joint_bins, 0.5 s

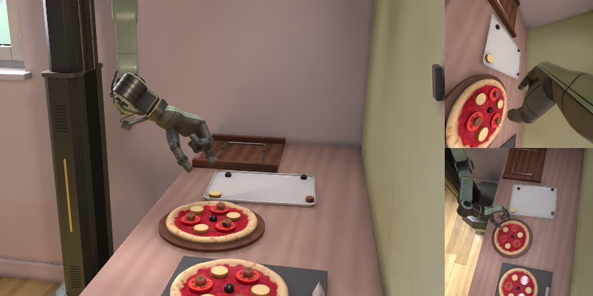R joints 70 18 91 51 -99 -124, 425 -439 960, 49 -36 -79, 58 82 -1, 40, tips 19 16 149, 19 97 150, 8 52 90, -13 48 79. Torso joints 737. Camera 703 -1716 1404, -16 94 -30, 99 17 0

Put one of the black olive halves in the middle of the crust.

done
